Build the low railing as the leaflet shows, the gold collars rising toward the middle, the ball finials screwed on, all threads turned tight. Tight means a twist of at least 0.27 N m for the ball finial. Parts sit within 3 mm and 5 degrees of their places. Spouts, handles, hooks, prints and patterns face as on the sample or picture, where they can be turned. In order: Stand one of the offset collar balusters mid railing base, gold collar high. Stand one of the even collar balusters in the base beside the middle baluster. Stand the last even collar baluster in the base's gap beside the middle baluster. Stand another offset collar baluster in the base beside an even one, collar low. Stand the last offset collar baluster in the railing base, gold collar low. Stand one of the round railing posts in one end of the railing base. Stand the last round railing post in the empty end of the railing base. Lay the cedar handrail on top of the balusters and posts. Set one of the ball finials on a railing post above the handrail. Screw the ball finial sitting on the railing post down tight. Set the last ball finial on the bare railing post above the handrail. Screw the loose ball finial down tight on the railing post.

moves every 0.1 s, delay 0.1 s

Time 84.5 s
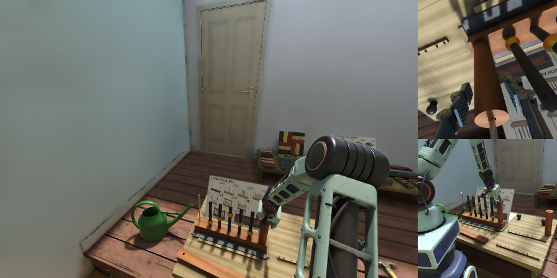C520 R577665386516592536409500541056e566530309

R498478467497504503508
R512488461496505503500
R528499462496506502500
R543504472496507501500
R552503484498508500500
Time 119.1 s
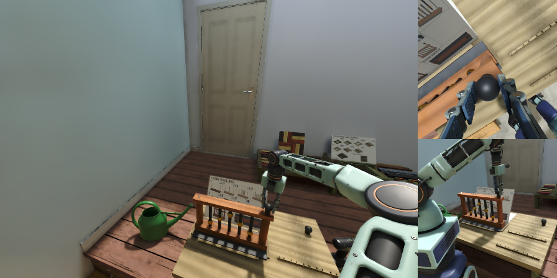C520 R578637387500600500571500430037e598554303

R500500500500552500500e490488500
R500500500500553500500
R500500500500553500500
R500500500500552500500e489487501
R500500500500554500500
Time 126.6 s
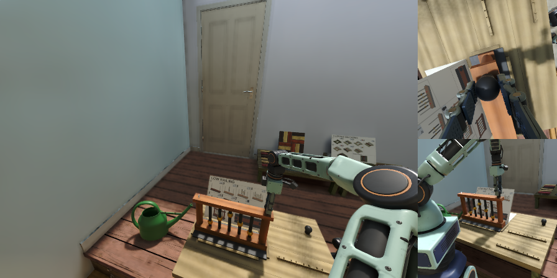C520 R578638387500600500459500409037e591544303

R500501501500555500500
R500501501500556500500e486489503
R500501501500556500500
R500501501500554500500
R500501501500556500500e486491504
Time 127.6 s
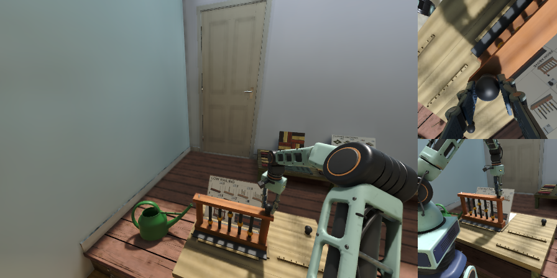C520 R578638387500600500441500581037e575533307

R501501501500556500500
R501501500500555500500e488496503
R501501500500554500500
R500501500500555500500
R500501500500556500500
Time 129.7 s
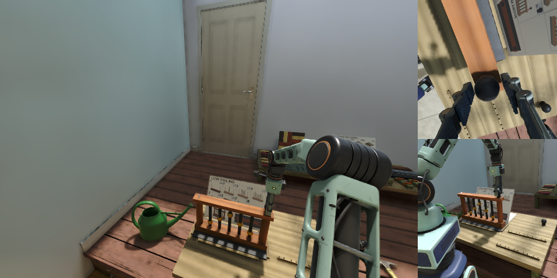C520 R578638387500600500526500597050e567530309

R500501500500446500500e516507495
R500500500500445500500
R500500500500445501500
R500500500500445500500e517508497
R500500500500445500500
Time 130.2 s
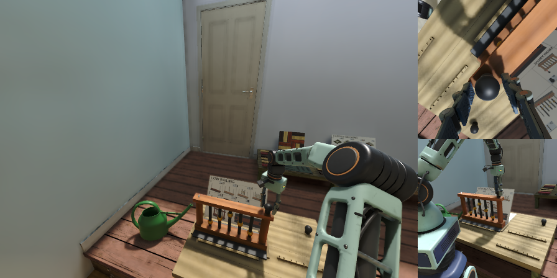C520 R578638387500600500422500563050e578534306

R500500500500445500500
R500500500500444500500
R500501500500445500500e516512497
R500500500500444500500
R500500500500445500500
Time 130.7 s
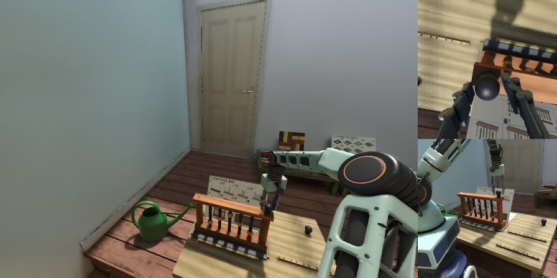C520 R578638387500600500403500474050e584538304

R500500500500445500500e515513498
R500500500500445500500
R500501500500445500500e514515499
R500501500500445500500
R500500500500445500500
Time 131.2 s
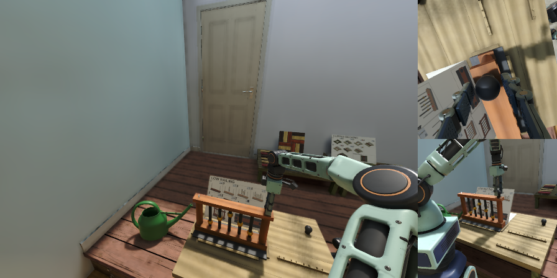C520 R578638387500600500473500404050e592545303

R500500500500444500500e512514500
R499500500500445500500
R500500500500448500500e511515500
R500500500500468500500
R500500500500489500500
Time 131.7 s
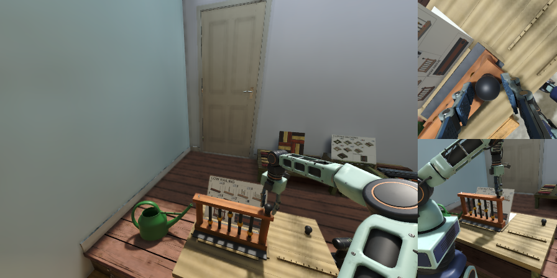C520 R578638387500600500568500427050e598553303

hold
R499500500500500500460
R500501500500500500460
R500501500500500500460
R500500500500501500461
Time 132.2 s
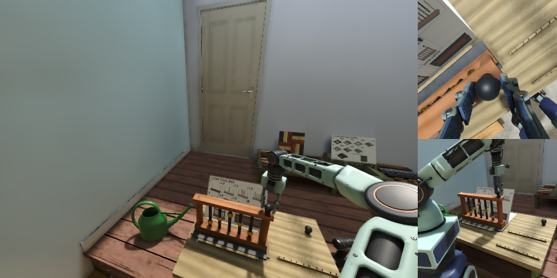C520 R578638387500600500575500434038e598554303

hold
hold
R500500500500503500500
R500500500500523500500
R500500500500544500500
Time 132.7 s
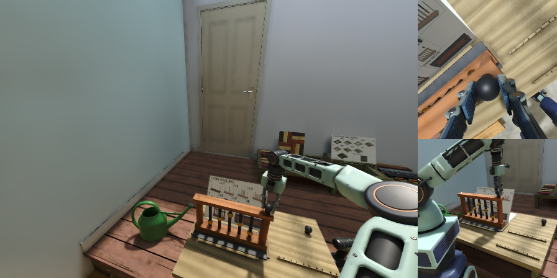C520 R578638387500600500574500432037e598554303

R500500500500553500500e491488500
R500500500500555500500
R500500500500554500500
R500500501500556500500e487486502
R500500501500555500500
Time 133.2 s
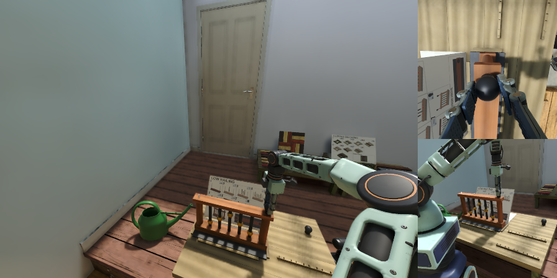C520 R578638387500600500489500401037e593546303

R500500501500556500500e487488502
R500500501500555500500
R500500501500555500500
R500500501500555500500e486489503
R500500501500555500500
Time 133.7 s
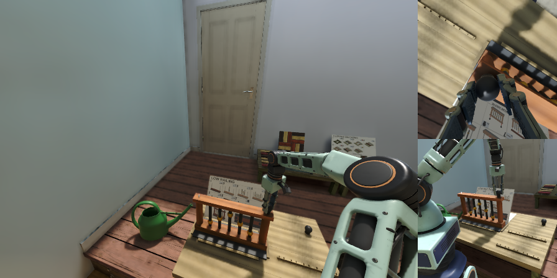C520 R578638387500600500408500460037e585539304

R500500501500556500500
R500500501500556500500e486492504
R500500501500556500500
R500500501500555500500
R500500501500555500500e486494504
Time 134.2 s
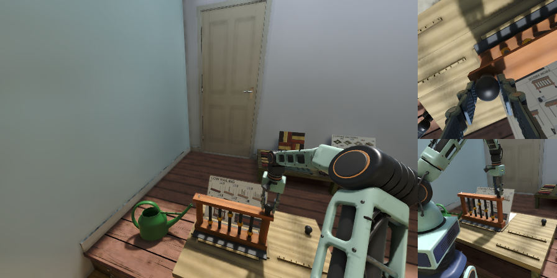C520 R578638387500600500419500559037e577534306

R500500501500555500500
R500500501500555500500
R500500501500554500500
R500500500500556500500e488495504
R500500500500555500500
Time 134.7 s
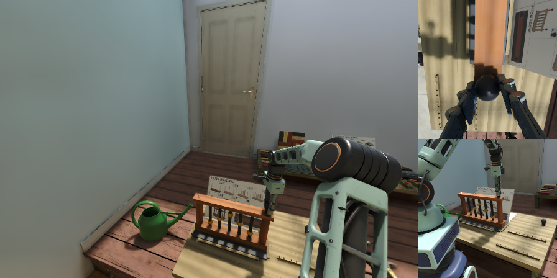C520 R578638387500600500510500600037e568530308

R500500500500555500500
R500500500500551500500
R500500500500533500500
R500500500500512500500
hold
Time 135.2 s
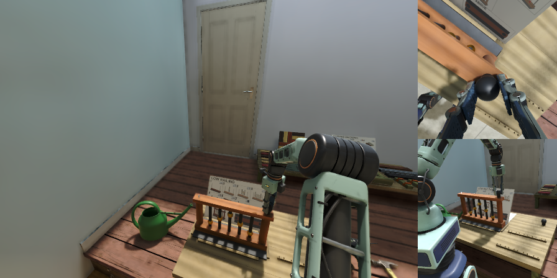C520 R578638387500600500584500554037e562529310

hold
R500500500500500500513
hold
hold
hold
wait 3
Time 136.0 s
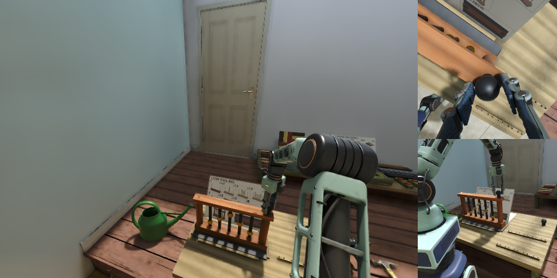C520 R578638387500600500585500553050e562529310

hold
R500500500500487500500
R500500500500465500500e512503497
R501500500500450500500
R501500500500445500500
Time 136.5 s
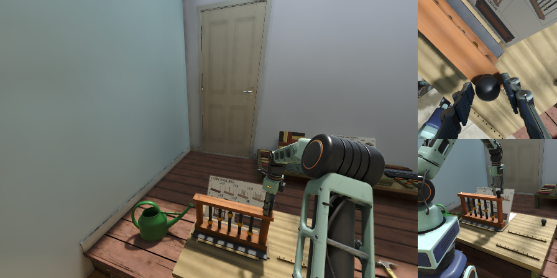C520 R578638387500600500562500578050e564529310

R500500500500445500500e515505496
R499500500500444500500
R500501500500446500500
R500501500500445500500e516507496
R500500500500444500500
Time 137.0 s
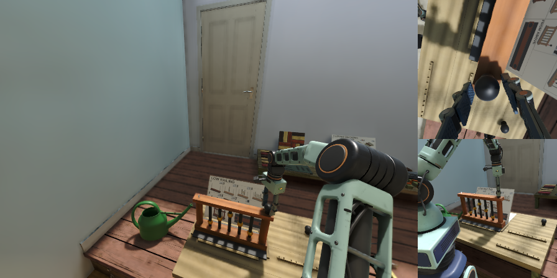C520 R578638387500600500464500593050e571532308

R501500500500445500500
R500500500500445500500e516509497
R500500500500445500500
R500500500499446500500
R499500500499445500500e516512498
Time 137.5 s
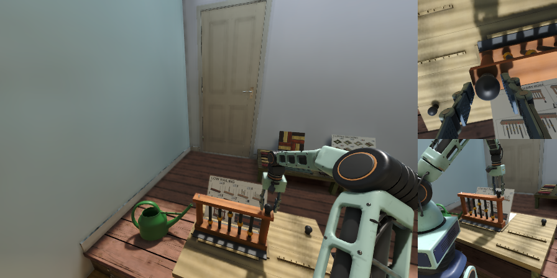C520 R578638387500600500401500516050e580536305

R499500500500444500500
R501501500500445500500
R500500500500444500500e516513497
R500500501500446500500
R501500500500445500500
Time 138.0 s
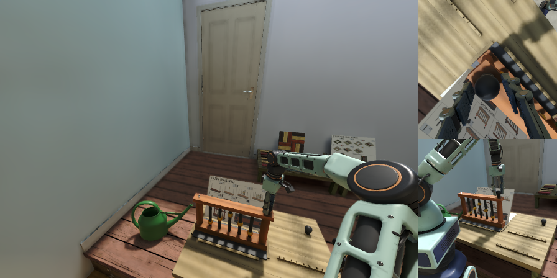C520 R578638387500600500436500423050e588542304

R500500500500444500500e514514498
R500500500500445500500
R500501499500445500500
R499501500500445500500e511515499
R499500500500444500500
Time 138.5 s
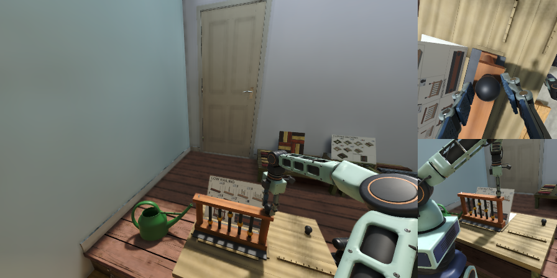C520 R578638387500600500534500406050e595549303

R500500500500456500500
R501500500500480500500
hold
hold
R499500500500501500460
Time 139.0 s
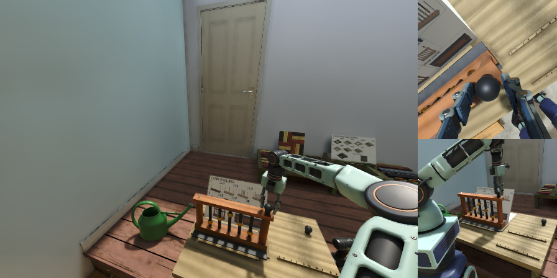C520 R578638387500600500575500434050e598553303

R499500500500500500460
R500500500500500500460
R500500500500500500461
hold
hold
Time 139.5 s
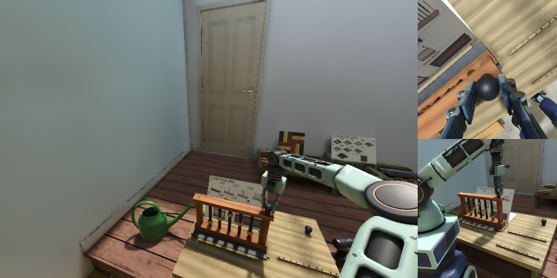C520 R578638387500600500575500434037e598553303

R500500500500513500500e500500500
R500500500500535500500
R500500500500550500500
R500500500500555500500e490486501
R500500501500555500500
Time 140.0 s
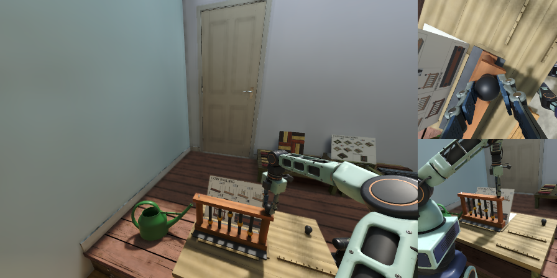C520 R578638387500600500530500405037e596550303

R500500501500555500500
R500500501500554500500e488488501
R500500501500556500500
R500500501500556500500
R500500501500555500500e487488503
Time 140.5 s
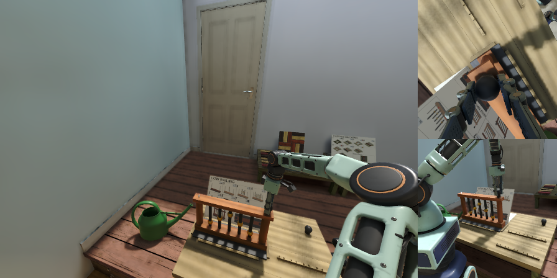C520 R578638387500600500433500426037e589543304

R500500501500556500500
R500500501500555500500
R500500501500556500500e486491503
R500500501500556500500
R500500501500555500500
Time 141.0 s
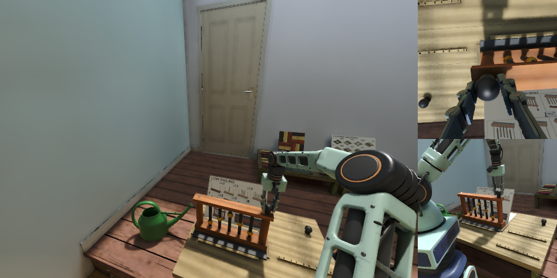C520 R578638387500600500402500521037e582537305

R500500501500555500500
R500500501500556500500e486494504
R500500501500555500500
R500500501500555500500
R500500501500556500500
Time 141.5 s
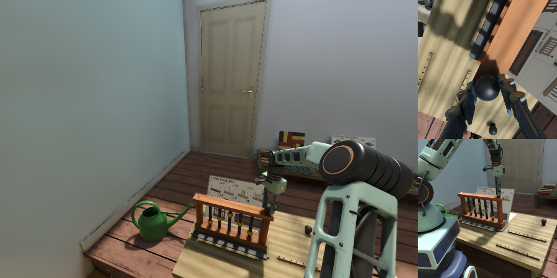C520 R578638387500600500468500595037e573532307

R500500501500555500500e488495504
R500500501500555500500
R500500500500556500500
R500500500500555500500
R500500500500543500500
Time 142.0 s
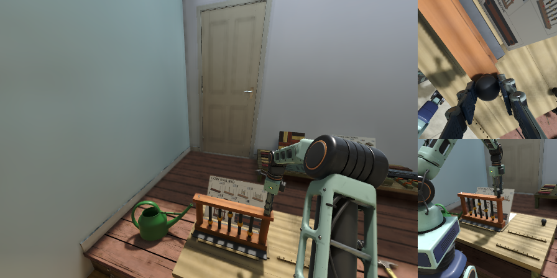C520 R578639387500600500566500575037e565530309

R500500500500521500500e497500501
hold
hold
hold
R500500500500500500513
hold
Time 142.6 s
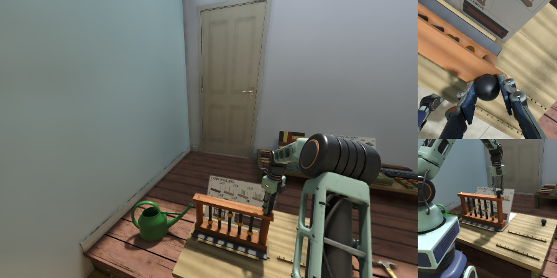C520 R578638387500600500585500553037e563529310

hold
hold
R500500500500487500500
R500500500500465500500
R501501500500450500500
